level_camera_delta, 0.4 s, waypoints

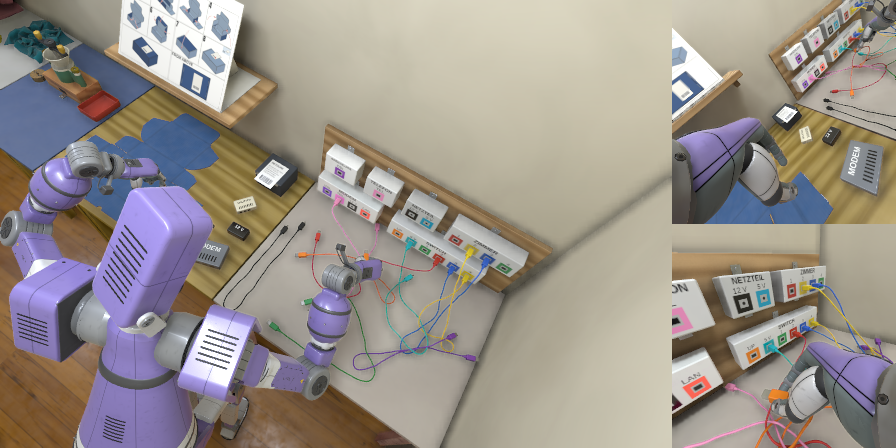R 214 1129 537, 2 78 63, 100 1 -4, 3, tips 17 34 124, 16 60 125, 7 45 63, -10 43 56. L -437 988 664, 1 100 0, -77 0 -63, 15, tips 15 -25 124, 15 -68 125, 6 -43 75, -10 -40 67. Base. Camera 1251, 9 86 50, 99 -10 0

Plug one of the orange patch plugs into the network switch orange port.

R553513532500553500497t501513496i502488496m500500500r500499501 L500500500500500500501t500501500i501500500m500500500r500500500 B500500500
